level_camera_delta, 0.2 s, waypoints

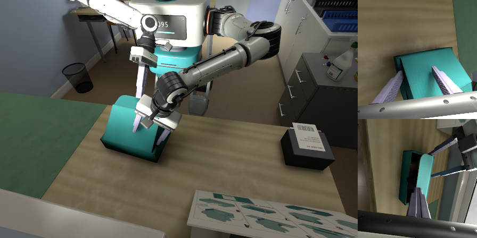R -180 436 525, -22 75 -63, -25 -66 -71, 0. L -144 497 377, -43 90 13, -85 -44 29, 84. Base. Camera 1335, -5 74 67, 100 6 0

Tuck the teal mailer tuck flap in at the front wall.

R498536492500499500500 L503523500502501501502 B500500500
